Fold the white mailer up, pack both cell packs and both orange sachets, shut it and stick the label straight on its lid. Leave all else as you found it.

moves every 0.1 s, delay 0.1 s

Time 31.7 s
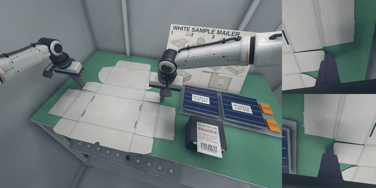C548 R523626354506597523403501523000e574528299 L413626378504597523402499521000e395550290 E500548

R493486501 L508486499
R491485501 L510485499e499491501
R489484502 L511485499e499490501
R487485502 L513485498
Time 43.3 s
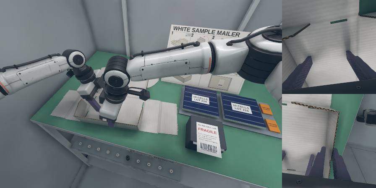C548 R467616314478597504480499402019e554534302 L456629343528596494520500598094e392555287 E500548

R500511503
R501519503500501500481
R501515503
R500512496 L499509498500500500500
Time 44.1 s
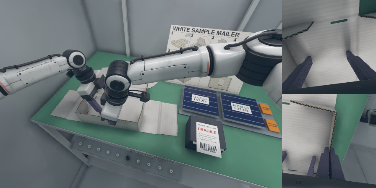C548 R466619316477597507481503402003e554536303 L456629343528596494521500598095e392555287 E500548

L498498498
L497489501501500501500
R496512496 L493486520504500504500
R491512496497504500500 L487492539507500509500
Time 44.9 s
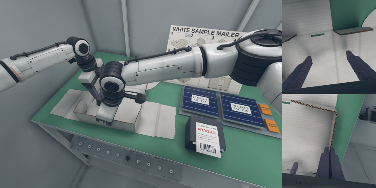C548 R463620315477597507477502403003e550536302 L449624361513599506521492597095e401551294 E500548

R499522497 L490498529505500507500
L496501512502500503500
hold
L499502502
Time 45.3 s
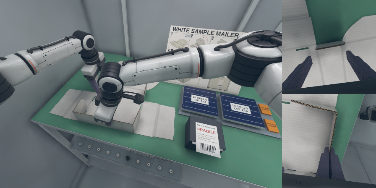C548 R462620316477597507477502403003e549536303 L445623374503599514523486596095e410549298 E500548

hold
hold
L498503503
L498504504
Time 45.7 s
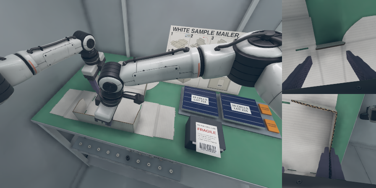C548 R462620316477597507477502403002e549536303 L444623374502599514523486596095e409549298 E500548

L498504503
hold
L499502502
hold
R499519497 L498499502
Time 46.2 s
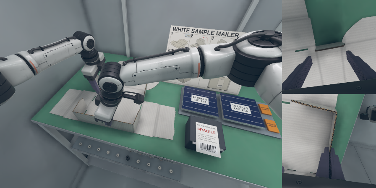C548 R462620316477597507477502403002e549536303 L444623374502599514523486596095e410550298 E500548

R499516498 L484499506
R499513498 L468501511
R499512499498502499500 L471501503500499499500
L486499491
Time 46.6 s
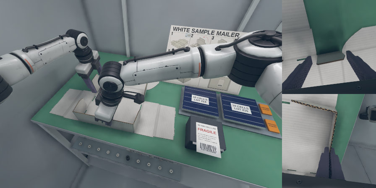C548 R462620315477597507477502403002e550536302 L436623376503599514523486596095e409549297 E500548

R499511500498503499500 L494493485499500500500
R500512502498504499500 L495489484496500501500
L495487482495500502500
L495487479494500502500
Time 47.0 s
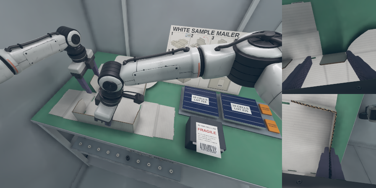C548 R462620315477597506477500403003e550536302 L433616370502599513522487597096e400547294 E500548

L493489475493500501500
R501511502 L492491472492500501500
R501511501 L491495470492500502500e487493493
R501511500499503499500 L491498469492500502500
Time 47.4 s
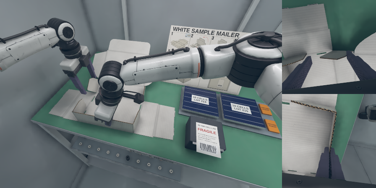C548 R462620315477597506476501403003e550536302 L431610360501600507523493597096e393543290 E500548

R501511500499502499500 L492503468493500501500
R500511499 L492507470
R500511499499501499500 L493511473496500501500
R500511498 L494513476496500501477
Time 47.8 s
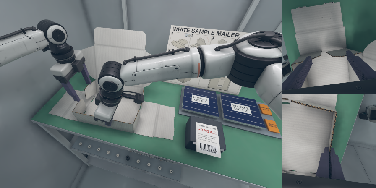C548 R462620315477597506477501403003e550536302 L428610348500600503523497597095e385544284 E500548

L496513483
L498511490
R500511498498501499500 L499511497
L500512500
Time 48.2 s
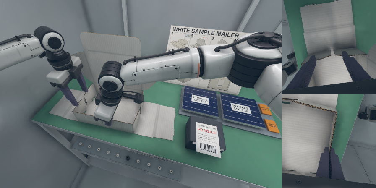C548 R462620315477597506477500403002e550537303 L427612343500600501523499597073e383545282 E500548

L500512500
hold
hold
R500509498
R500506498499500499520
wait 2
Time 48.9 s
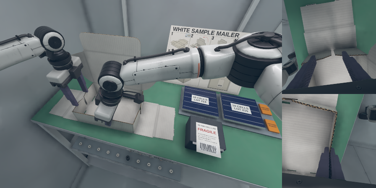C548 R462620315477597506477501403002e550537302 L427612343500600500523500597072e383545283 E500548

hold
hold
R500500501
R500497501
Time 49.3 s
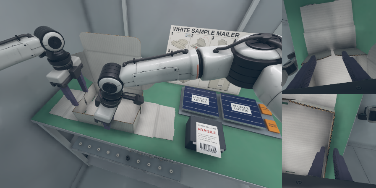C548 R462621314478597505477500403022e550537302 L427612343500600501523499597072e383545282 E500548

R500484501
R502470501500501500500
R513466504500503500500e515477499
R526471507499507499500
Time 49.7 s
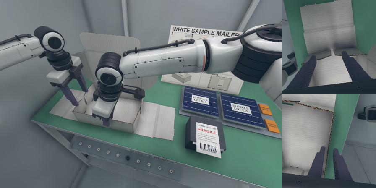C548 R465609315478597506475500403022e553530302 L427612343500600501523499597072e383545282 E500548

R540484507497517498500
R548496505495527498478
R551502504495531497500
R551503504495531497500e535491493
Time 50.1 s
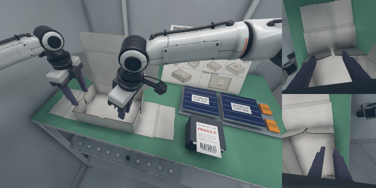C548 R482605316482598508447497415018e565526301 L427612343500600501523499597072e383545282 E500548

R551502504494531497500e535490490
R551502504494531497500
R551503504495531497500
R552503503495531496500
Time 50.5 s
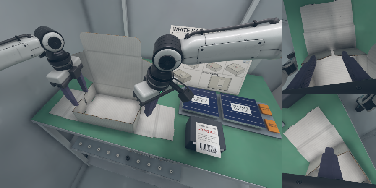C548 R508606318490599508411495455000e585523295 L427612343500600501523499597072e383545282 E500548

R551504503495531496500
R549507504495532497500e528499484
R544518504495532497500e522503488
R536530504495529497500e514511493
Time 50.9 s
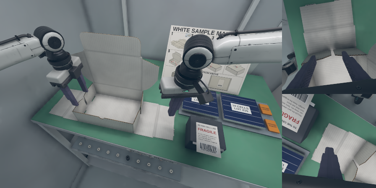C548 R527608319496600504400496497000e596523290 L427612343500600501523499597072e383545282 E500548

R524541504496520498500e506518500
R514545505498510498500e500520503
R506537504500504499500 Le501501500
R501524503
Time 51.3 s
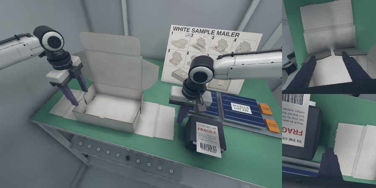C548 R537625320500600500403500523000e599529288 L427612343500600501523499597072e383544282 E500548

R499511501
R499504501
hold
hold
hold
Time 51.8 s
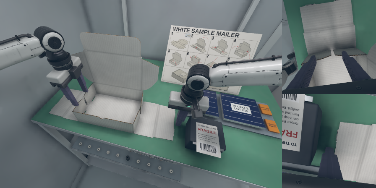C548 R537630320499600501403499523000e599533289 L427612343500600501523499597072e383544282 E500548

hold
R500502501
R500503502
R499503502
R499502502
hold
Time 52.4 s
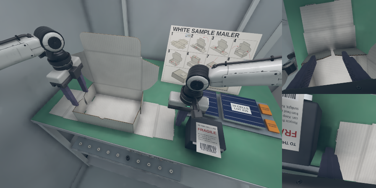C548 R537631321499600501403499523000e598533289 L427612343500600501523499597072e383544282 E500548

hold
R498502501
R497504501
R495503502
R493501502
